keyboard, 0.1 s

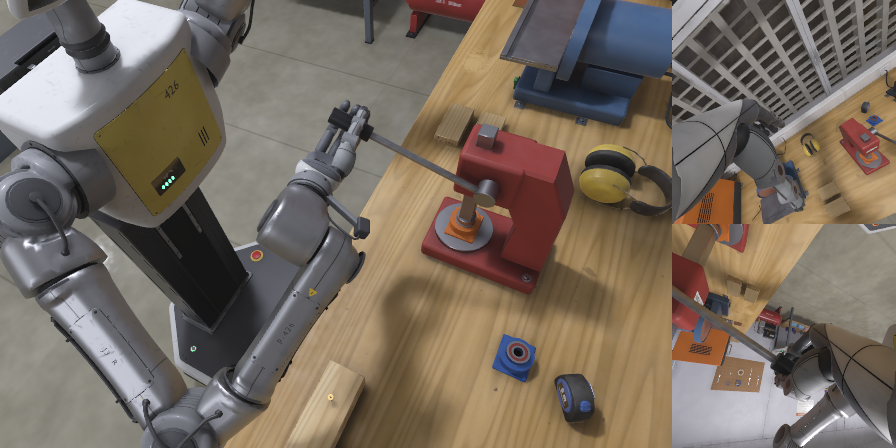R -9 511 533, 49 -43 76, -15 82 56, 0, tips 18 46 131, 23 57 133, 7 51 131, -11 54 131. L 196 165 721, 0 100 0, -88 0 47, 104, tips 9 10 133, 25 -112 135, 6 -113 135, -11 -113 131. Camera 1714, -8 84 54, 100 9 0

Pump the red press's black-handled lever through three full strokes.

R> a4 f16 w2 k2 l3
